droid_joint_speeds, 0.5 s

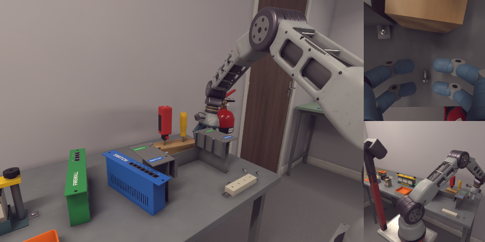R joints 22 51 76 13 59 -30, 922 -205 32, 0 21 -98, 100 0 0, 23, tips 18 -20 130, 18 19 131, -18 20 131, -18 -20 130. Torso joints 379. Base. Camera 336 412 377, 74 -61 -27, -63 -78 3

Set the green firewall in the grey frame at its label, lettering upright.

[0.00, 0.00, 0.00, 0.00, 0.00, 0.00, 0.45, 0.000, -0.062, 0.032, 0.000, 0.067, 0.033, 0.000, 0.067, 0.034, 0.000, -0.066, 0.034, 0.000, 0.000, 0.000, 0.000]
